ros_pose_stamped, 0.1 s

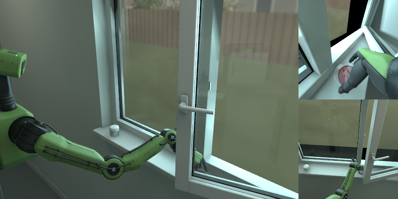R 674 -530 50, 40 9 -91, 19 -98 -1, 61, tips 15 -5 124, 15 97 125, 6 45 64, -10 42 58. Camera -259 -1172 811, 65 67 -35, 71 -70 -1
pose: {position: {x: 0.6742, y: -0.5297, z: 0.0500}, orientation: {x: -0.974, y: -0.092, z: -0.208, w: 0.025}}
gripper: {position: 0.0608}
thumb: {thumb_x: 0.0150, thumb_y: -0.0049, thumb_z: 0.1241}
index: {index_x: 0.0154, index_y: 0.0971, index_z: 0.1253}
middle: {middle_x: 0.0065, middle_y: 0.0446, middle_z: 0.0644}
ring: {ring_x: -0.0101, ring_y: 0.0421, ring_z: 0.0577}

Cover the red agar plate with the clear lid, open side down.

pose: {position: {x: 0.6739, y: -0.5362, z: 0.0478}, orientation: {x: -0.973, y: -0.091, z: -0.213, w: 0.019}}
gripper: {position: 0.0453}
thumb: {thumb_x: 0.0152, thumb_y: 0.0042, thumb_z: 0.1253}
index: {index_x: 0.0156, index_y: 0.0881, index_z: 0.1264}
middle: {middle_x: 0.0065, middle_y: 0.0446, middle_z: 0.0643}
ring: {ring_x: -0.0101, ring_y: 0.0413, ring_z: 0.0585}
